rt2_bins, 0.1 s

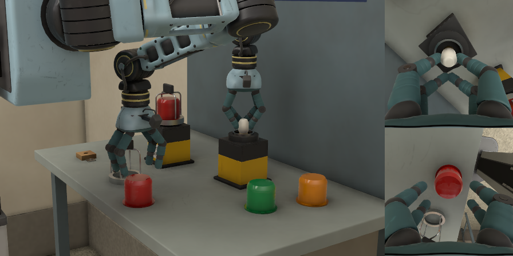R 246 -26 88, 0 1 -100, -100 -9 0, 68, tips 19 -43 131, 19 42 131, -19 42 131, -19 -42 131. L 544 -9 146, 0 0 -100, -85 53 0, 19, tips 19 17 131, 19 -18 131, -19 -6 127, -19 5 127. Base. Camera -269 -1104 453, 51 83 -23, 85 -52 0

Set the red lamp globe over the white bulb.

0 128 128 121 128 128 128 97 128 128 128 128 128 128 128 128 128 128 128 128 128 128 128 128 128 128 243 128 133 130 128 120 131 128 124 130 128 132 130 128 128 128
